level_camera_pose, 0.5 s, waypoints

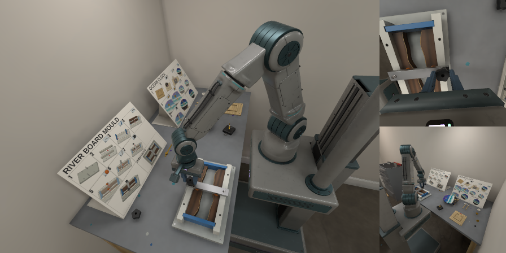R -54 613 369, 0 100 0, -94 0 33, 33. Base. Camera 704, -6 66 75, 100 9 0
R486653342500600500406500533033 B500500500

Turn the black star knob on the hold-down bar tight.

R486653343500600500448500586024
